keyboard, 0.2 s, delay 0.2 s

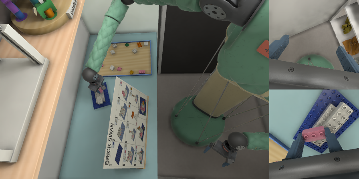R -344 966 447, 0 100 0, -46 1 -89, 46. L 372 1060 -1, -32 86 -39, -78 0 63, 110. Base. Camera 1049, -10 91 41, 99 11 0

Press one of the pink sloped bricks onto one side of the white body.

R> a18 f3 s17 q14 x10
